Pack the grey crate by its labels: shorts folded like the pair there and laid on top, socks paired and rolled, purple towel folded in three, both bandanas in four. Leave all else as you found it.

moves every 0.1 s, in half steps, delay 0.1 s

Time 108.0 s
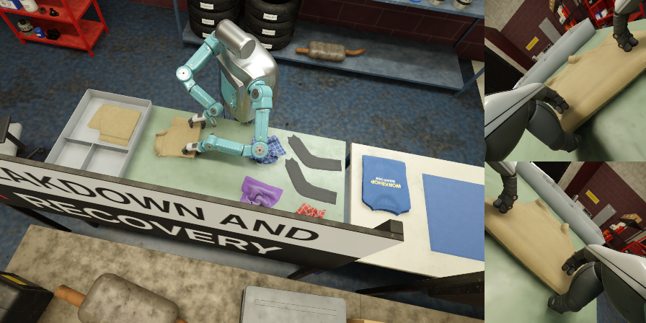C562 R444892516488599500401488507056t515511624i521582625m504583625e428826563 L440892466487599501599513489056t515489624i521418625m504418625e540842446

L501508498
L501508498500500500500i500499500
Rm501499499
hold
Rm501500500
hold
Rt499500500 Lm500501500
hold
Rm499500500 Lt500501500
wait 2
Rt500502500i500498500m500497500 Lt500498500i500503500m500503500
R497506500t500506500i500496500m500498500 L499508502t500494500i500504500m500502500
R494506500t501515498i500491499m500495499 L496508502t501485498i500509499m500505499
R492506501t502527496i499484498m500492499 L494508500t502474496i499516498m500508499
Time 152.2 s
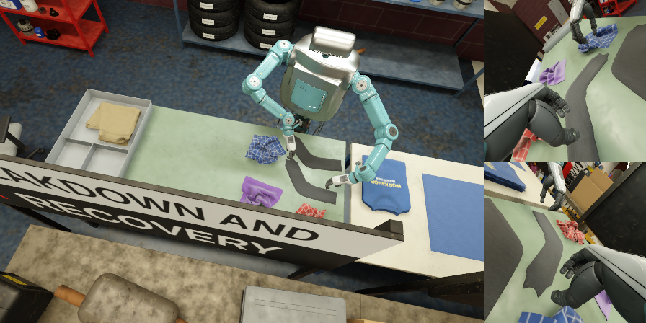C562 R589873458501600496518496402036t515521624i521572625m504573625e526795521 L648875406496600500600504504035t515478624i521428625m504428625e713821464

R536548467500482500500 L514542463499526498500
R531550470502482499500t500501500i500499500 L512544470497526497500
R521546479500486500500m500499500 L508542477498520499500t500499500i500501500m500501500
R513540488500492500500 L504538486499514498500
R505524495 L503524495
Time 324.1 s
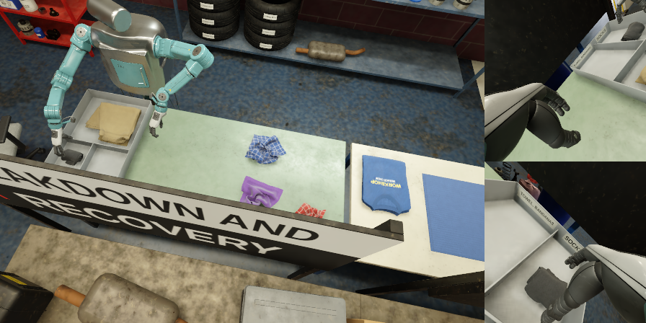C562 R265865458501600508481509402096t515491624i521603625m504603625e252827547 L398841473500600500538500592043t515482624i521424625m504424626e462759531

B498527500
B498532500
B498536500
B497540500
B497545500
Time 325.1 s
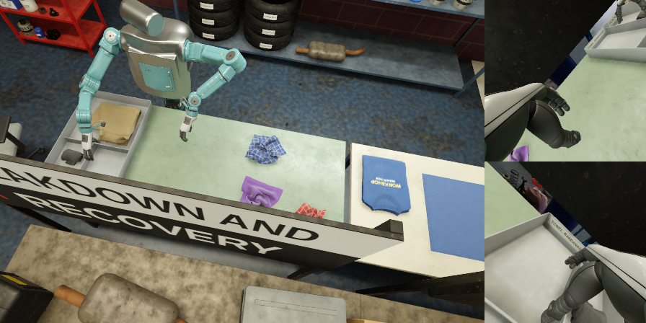C562 R308865452501600508481509402096t515491624i521603625m504603625e295827541 L441841467500600500538500592043t515482624i521424625m504424626e506759525

B496565500
B496567500
B496569500
B496571500
B495572500
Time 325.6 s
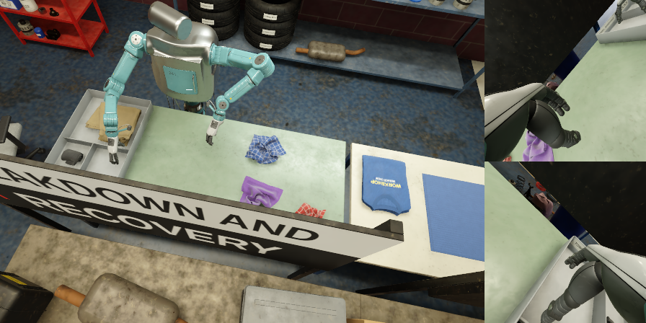C562 R344865447501600508481509402096t515491624i521603625m504603625e332827536 L478841462500600500538500592043t515482624i521424625m504424626e542759520

B495572500
B496572500
B496572499
B496572499
B495571500
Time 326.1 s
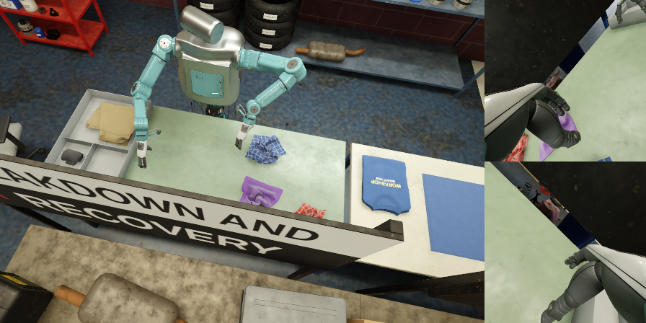C562 R384865441501600508481509402096t515491624i521603625m504603625e372827531 L518841457500600500538500592043t515482624i521424625m504424626e582759514

B495569500
R500500500 B496567500
B496565500
B496562500
B497559500
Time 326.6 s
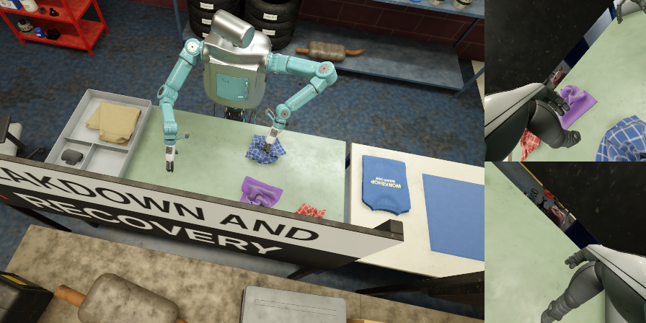C562 R422865436501600508481509402096t515491624i521603625m504603625e410827526 L556841451500600500538500592043t515482624i521424625m504424626e620759509

B497556500
B497553500
B497549499
B497545499
B497540500
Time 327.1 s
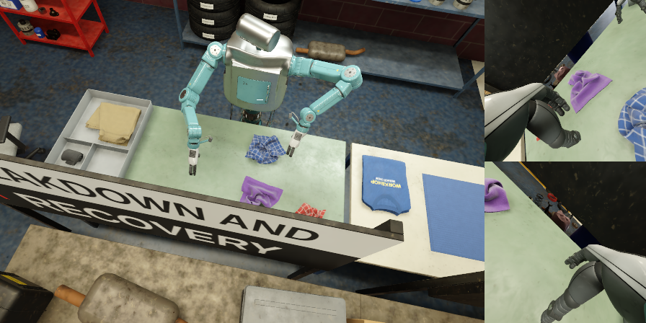C562 R453865432501600508480509402096t515491624i521603625m504603625e440827521 L586841447500600500539500592043t515482624i521424625m504424626e650759504

B498536500
B498531500
B498526500
B499521500
B499515500
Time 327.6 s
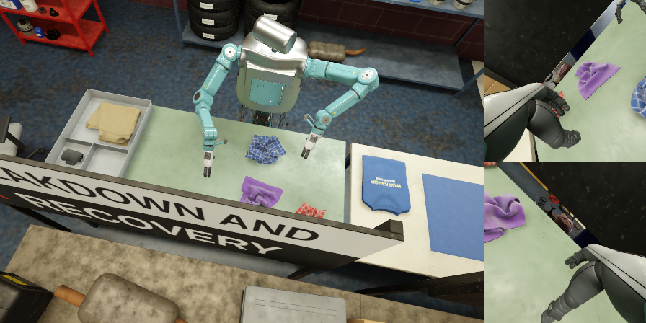C562 R472865429501600508480509402096t515491624i521603625m504603625e459827519 L605841444500600500539500592043t515482624i521424625m504424626e669759502

B499510500
hold
hold
hold
hold
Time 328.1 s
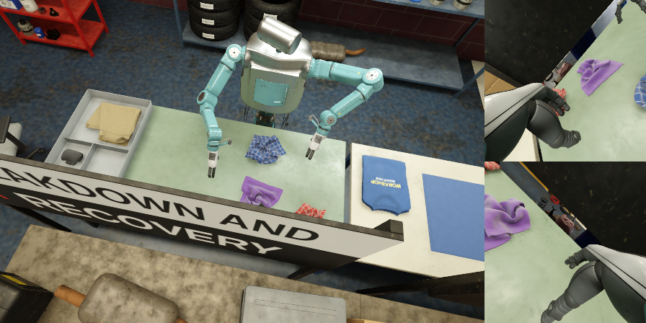C562 R476865429501600508480508402096t515491624i521603625m504603625e464827518 L610841444500600500539500592043t515482624i521424625m504424626e674759501

hold
hold
E512498
E538494
E568488
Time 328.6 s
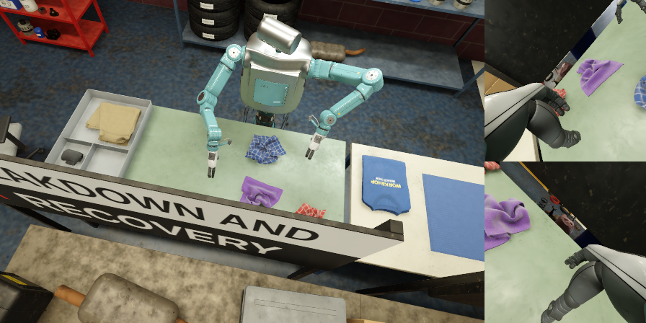C562 R476865429501600508480509402096t515491624i521603625m504603625e464827518 L609841444500600500539500592043t515482624i521424625m504424626e674759501

E587485
E585485
E561489
hold
hold
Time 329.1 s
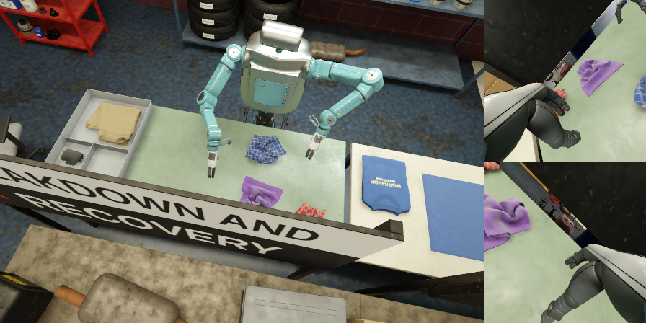C562 R476865429501600508480509402096t515491624i521603625m504603625e464827518 L609841444500600500539500592043t515482624i521424625m504424626e674759501

hold
hold
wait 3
L502500500
L511496494498498500500
L525492484496494501500
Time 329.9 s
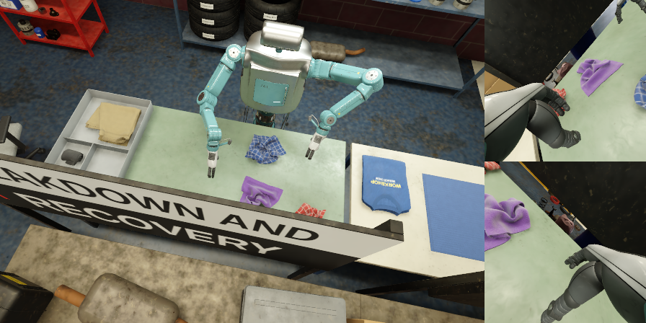C562 R476865429501600508480509402096t515491624i521603625m504603625e464827518 L610841444500600500539500592043t515482624i521424625m504424626e674759501

L542488477494488499500
L559484471492484500500e527508529
L573482468490482500500e533512538
L585482468488478503500e538520545
L595486467488476503500
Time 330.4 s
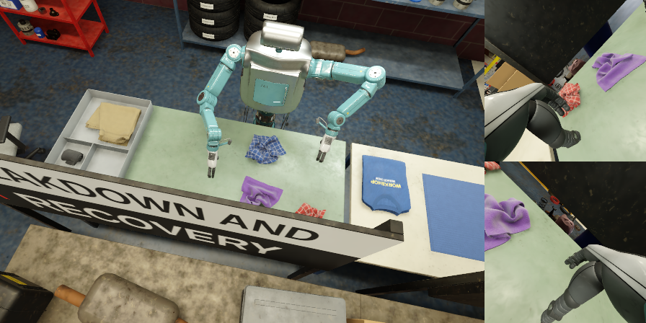C562 R476865429501600508480509402096t515491624i521603625m504603625e464827518 L624837437500600493527507596043t515482624i521424625m504424626e680761507

L600492470491476504500
L599502477491474506500e539554547
L594512482491474508500
L583526484494476509500
L565542486498480511500e518588527
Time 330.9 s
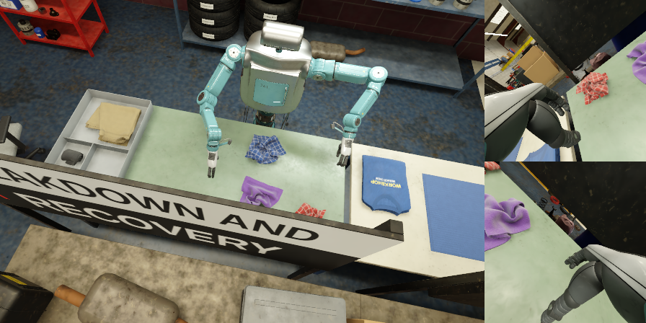C562 R476865429501600508480508402096t515491624i521603625m504603625e464827518 L649838430496599484503516599043t515482624i521424625m504424626e690774520

L542556487501484512500
L516568486503490512500e499602504
L488574482504494511500e487598488
L454572475506500511500e473598469
L429572472508506509500e462590457
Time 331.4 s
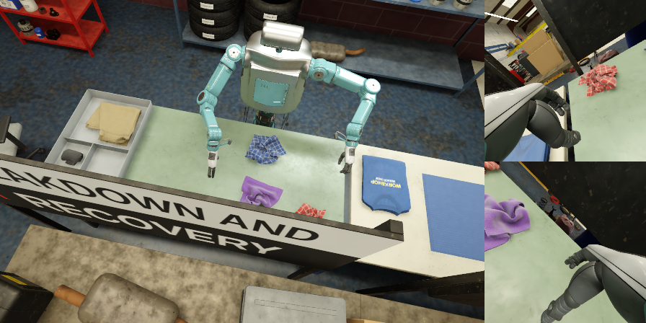C562 R476865429501600508480508402096t515491624i521603625m504603625e464827518 L654854426486598486492513599043t515482624i521424625m504424626e692799523

L406564471508512507500e452578447
L389550468507516505500e444564438
L375536469506520501500e436552432
L369522469503522495500e432538429
L371508470500524492500e430522429
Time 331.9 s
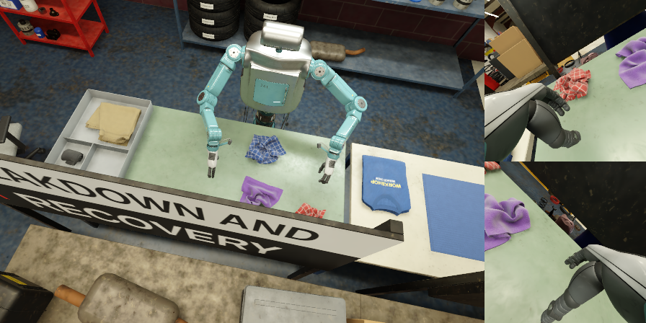C562 R476865429501600508480509402096t515491624i521603625m504603625e464827518 L626868418481598495505506600043t515482624i521424625m504424626e678818508

L376496475498526490500e431510435
L388488481496524489500e436500440
L399482485496522489500e440494447
L413480486494520489500e445488454
L428480489494516489500e453486463
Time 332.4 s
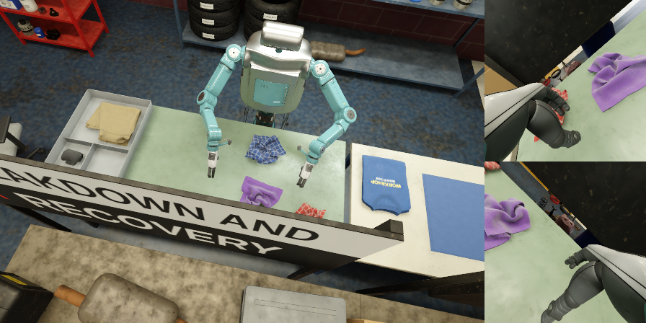C562 R476865429501600508480509402096t515491624i521603625m504603625e464827518 L596866412491599496527506596043t515482624i521424625m504424626e661821491

L445482493494512491500e463488471
L460486496496510493500e473490481
L475492497497506497500e485492489
L489496498498502498500e493496495
hold
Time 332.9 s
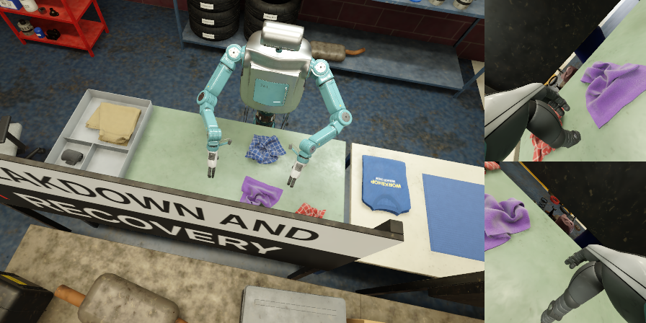C562 R476865429501600508480508402096t515491624i521603625m504603625e464827518 L585862411497600493536508593043t515482624i521424625m504424626e652818484

hold
hold
R525500501498502500500t501502501i500498501m500498500
R552500503496504501500t501507502i500497501
R581502505496506501500t500503500i500499500 L498504498
R597506506494506501500t500503500i500495500m500495500 L495506497
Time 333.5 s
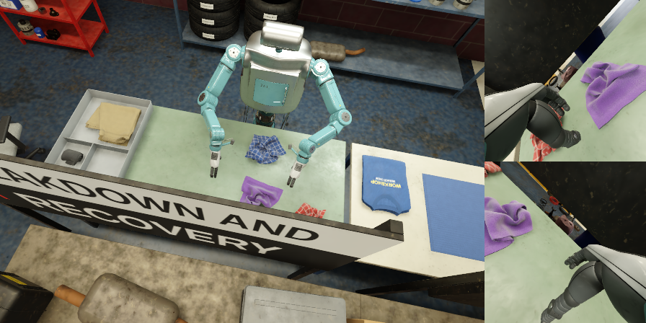C562 R481865429501600507479507402094t515493625i521601626m504602625e465828518 L585862411497600492536508593043t515482624i521424625m504424626e651818484

R601508503493506504500t500501499i500492500 L493510497
R596508500492508502500t500505500m500493500 L493512497t500501500i500499500
R588512500494508501500t500506500i501497498 L489516498
R582514499494508501500t500506500i501495499m500493500 L487520497
R571518497492508502500t500510500i500493500m500490500 L487522495500502500500
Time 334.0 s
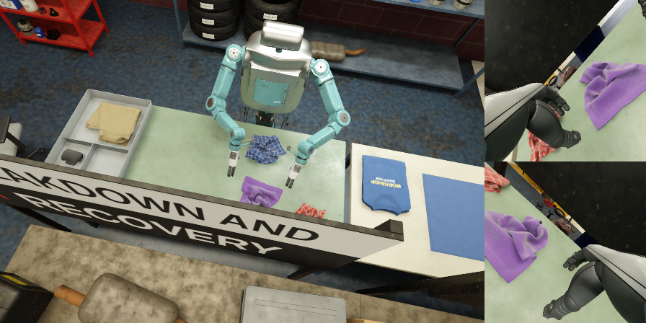C562 R506867430500600501473501404079t515499625i521592626m504595625e478834515 L583865410497600492536508593044t515483624i521423625m504424626e649819483

R565520496492508502500t500506500i500497500m500497500 L487522495m500499500
R555522499492508502500t500500499m500499500 L485526495
R547524498494506501500t500502500i500496500m500496500e532506495 L485528495
R536526496494506501500t500508500i500490500m500489500 L485532495
R527530494494506501500t500506500i500498500m500498500 L483538496m500501500
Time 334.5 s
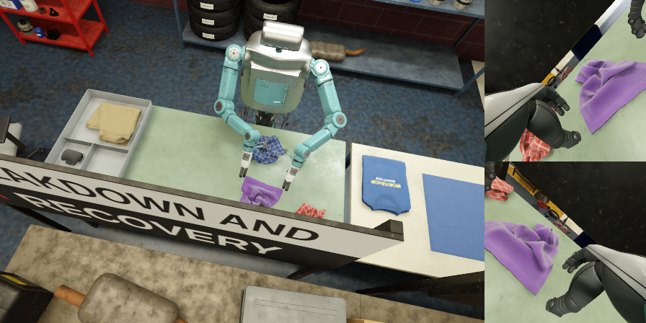C562 R522872429498600495466495406066t515506624i521586626m505588625e489837514 L579872408497600492537508593045t515483624i521423625m504423626e645822483

R522548489t501518498i500491499m500496499 L480552494
R517562482t500502500i500497500m500496500 L478562494i500501500
R510560481t499503500i500496500 L478558494
R505546485i500499500m500499500 L485546495
R500526492t500507499i500495499m500500499 L491526498
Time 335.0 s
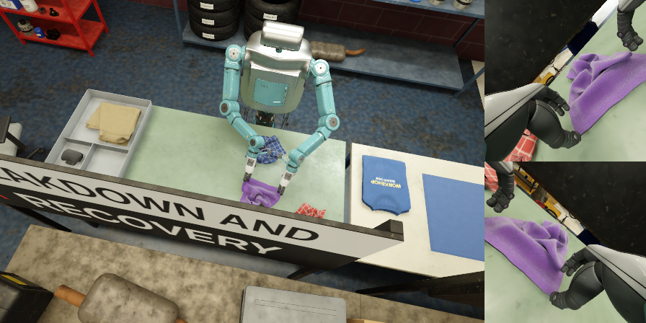C562 R528885425497600493463492407045t516517624i521577626m505579625e497838513 L574885407497600493537508593044t515483624i521424625m504424626e636827483

Rt500500501i500499500m500498500
Rt500499500i500501500
hold
hold
hold
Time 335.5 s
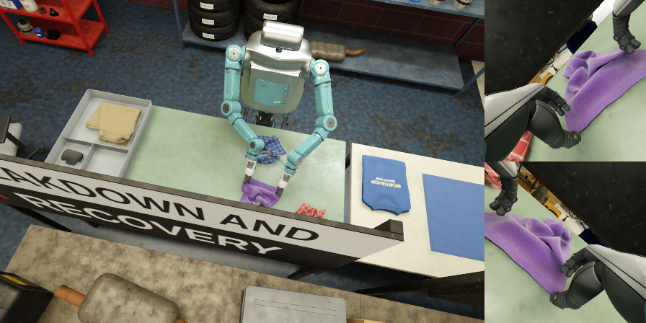C562 R528888424498600492464492407043t515518624i521576625m505576625e499838513 L573888407497600492537508593044t515483624i521424625m504424626e634828483

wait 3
R500506498 L500506500
R500516498500500502500 L500516500
R500522498 L498522498502498500500
R502524498 L498524498
R502522500 L500520498
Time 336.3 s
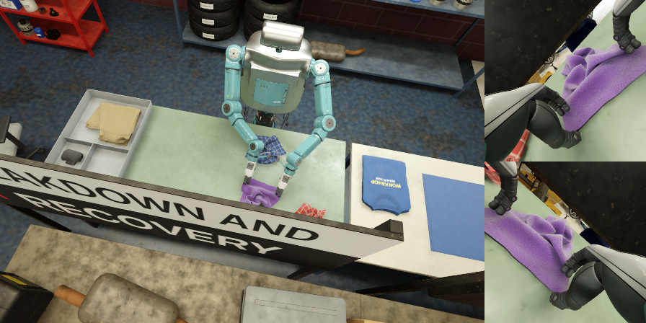C562 R527892424497600493464492407043t515518624i521576625m505576625e500838513 L573892407497600493536507593044t515483624i521424625m504424626e633829484

R500514500 L500514500
L500514500t500499500
Rt501499501 L500512498t501499500
R498510500 L502510500
R498508500t502499501 L502508500
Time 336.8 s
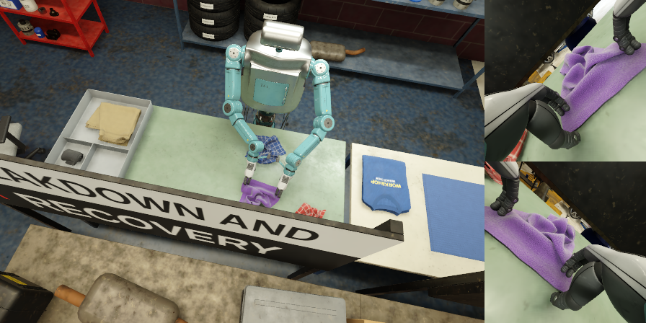C562 R528892424497600492464492407043t514518624i521576625m505576625e501838513 L572893407497600494536507593044t514483624i521424625m504424626e631830484

Rt501501500i500498500m500499500 L502508498i500501500m500501500
R497510497t502509499i500494499m500496499 L499508496t501492499i499505499m500503499
R497508495t502518496i500488498m500493498 L499508494t502483497i499511498m500506498
R496508493t503530492i499482496m500490498 L498508492t503471493i499518496m500510497
R496506493t503528491i499482495m500490497 L498506492498500500500t503473493i500517496m500510498
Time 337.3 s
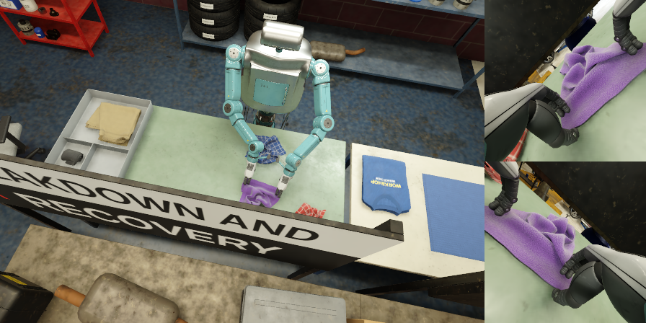C562 R528893423497600493464492407025t516529622i521568624m505571624e501837513 L572893406497600494536507593028t516473623i521431624m504428624e631830484

R497502497498500500500t502523491i499484495m500489498 L499504496t502475491i500518495m500511498
R497502497t502514494i500488496m500491498 L499506496498500500500t502482493i500514496m500510499
R497504495497500503500t501511496i500489497m500494500 L499506494496500501500t501486495i499512497
R499504494t501513495i500487496m500495499 L499506494496500501500t501485494i499513496m500506499
R499506494496500501500t501510497i500489497m500496500 L499508496t500488496i499511497
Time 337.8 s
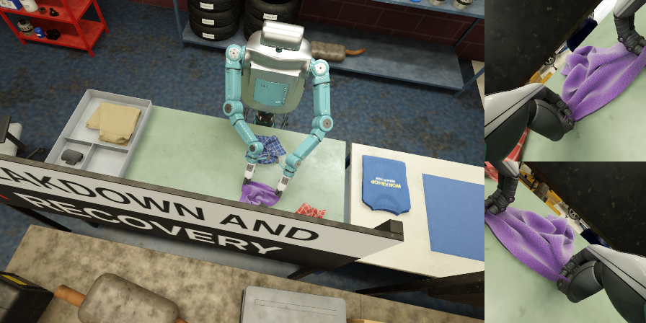C562 R527893422496599491464490407001t517543619i520560623m505560622e502837512 L572893404496600491536510593002t517458620i521441623m504440623e629830483

R499508494496500501500t501513495i500487496m500495499 L499510496498500500500i500512497m501505499
R497508495496500501500t501512496 L501510494496500501500t500490497i500511497
R497508495497500503500t502519492i499482494m500493498 L501508494494500501500t501482493i499516494m501508498
R495508495497500503500 L501510496494500501500t501483493i499515494
R497508495495500503500t502522489i499480492m500492497 L501510496495500503500t502477489i499519492m500510496
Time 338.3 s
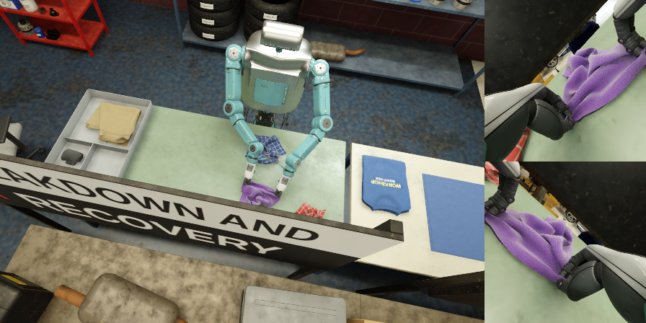C562 R527893420494599486464485408000t517543621i521559624m504558623e502837513 L571893403495599487536514592001t516458621i520442624m505442624e629830484

R495510497495500503500t502523488i500479491m500491497 L501508496495500503500t503476488i500520491m500510496
R498510498494500501500t503524488i500478491 L502510498496500501500t503475488i499521491
R498508498 Lt502474487m500510495
Rt503524488m501491496 L500508500m501510495
Rt504524487i496480490m501490496 L500508500500500500500t501473486m501509496
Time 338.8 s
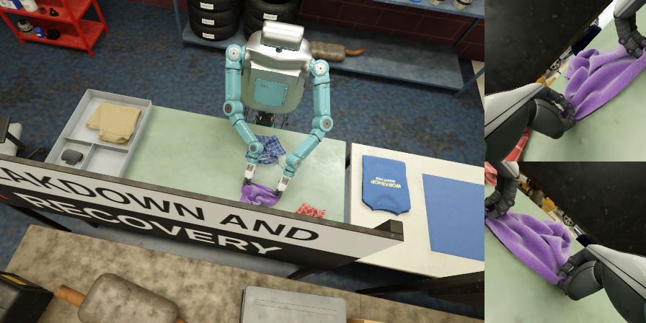C562 R526893419493598481465480409000t515544621i523557625m504556624e502838513 L571893402493598483536518592000t519458622i528445624m504445623e630832485

Ri497479490
Rt505524487 Lm500509496
Li491519491
Rt504525487
Lt501472486
Li492520491m501509496
hold
Li493522490
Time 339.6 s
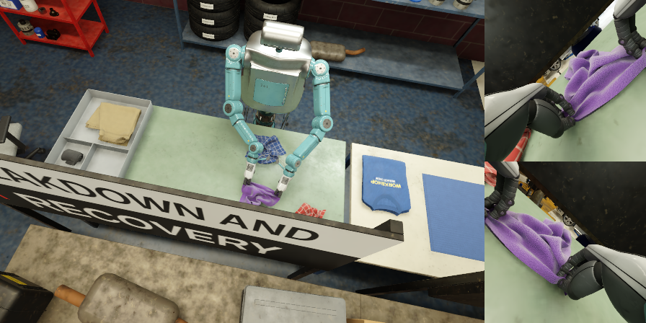C562 R526893419493598481465480409000t515545621i524557625m504556624e502838513 L571893402492598483536519591000t518457622i526444625m504446624e630832485

Lt502472485i495523489m500510495
hold
L504510499i497524489
hold
L506508499
R498502500 L506502499t504471485i498525488
R498492500e491494494 L506494499
